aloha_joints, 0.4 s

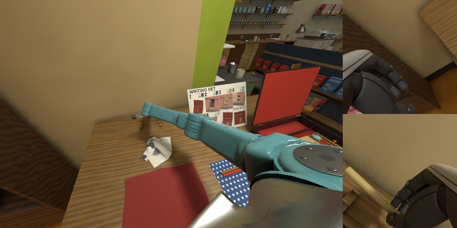R joints 67 18 -59 45 9 -53 67, 733 -283 860, 23 -12 -97, 87 -42 26, 8, tips 16 35 123, 21 58 125, 4 58 125. L joints 44 94 -41 132 66 -55 41, 415 360 1005, 1 0 -100, -99 13 -1, 23, tips 15 -28 124, 21 -66 125, 4 -66 125. Torso joints 309. Base. Head -36 39. Camera 138 -50 1376, 63 -45 -63, -58 -81 0
[0.769, 1.643, -0.709, 2.308, 1.160, -0.954, 0.712, 0.24, 0.015, -0.028, 0.124, 0.021, -0.066, 0.125, 0.004, -0.066, 0.125, 1.168, 0.306, -1.038, 0.783, 0.153, -0.927, 1.163, 0.08, 0.016, 0.035, 0.123, 0.021, 0.058, 0.125, 0.004, 0.058, 0.125, 0.309, 0.000, 0.000, 0.000, -0.620, 0.680]

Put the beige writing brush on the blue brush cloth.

[0.770, 1.643, -0.709, 2.308, 1.160, -0.953, 0.712, 0.24, 0.014, -0.028, 0.124, 0.021, -0.066, 0.125, 0.003, -0.066, 0.125, 1.087, 0.422, -1.025, 1.086, 0.133, -1.089, 1.211, 0.00, 0.017, 0.045, 0.120, 0.021, 0.052, 0.123, 0.004, 0.055, 0.123, 0.309, 0.000, 0.000, 0.000, -0.617, 0.681]
